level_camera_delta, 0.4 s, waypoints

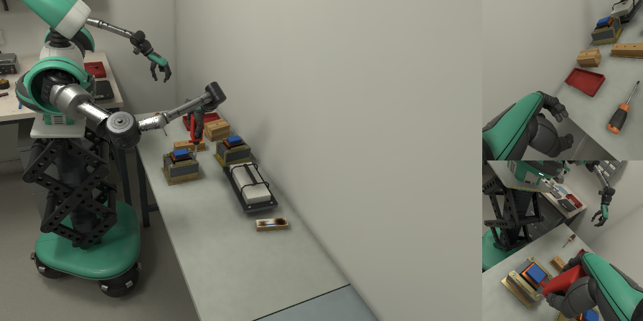R -114 764 1220, -1 100 -2, -58 2 81, 34, tips 25 22 124, 19 73 125, 3 70 125, -13 67 120, -27 68 109. L -347 813 1760, 0 100 0, -100 0 3, 30, tips 15 -24 124, 24 -69 125, 6 -69 125, -10 -41 66, -21 -39 60. Base. Camera 1005, 5 59 80, 100 -8 0

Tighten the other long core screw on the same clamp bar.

R498491500499498500484t497534488i501477493m501492497r501497500l500500500 L499500500500500500499t500500500i500501500m500500500r500500500l500500500 B500500500
